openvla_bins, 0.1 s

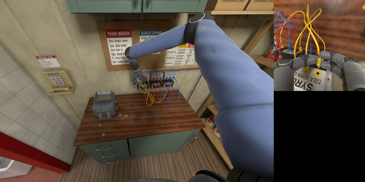R 39 -81 969, 23 61 76, -96 28 7, 5, tips 0 -16 158, 15 9 160, -15 13 160. Base. Camera 1725, 0 -76 -66

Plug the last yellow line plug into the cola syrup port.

128 127 129 128 129 129 0 128 128 128 128 128 128 128 128 128 128 128 128
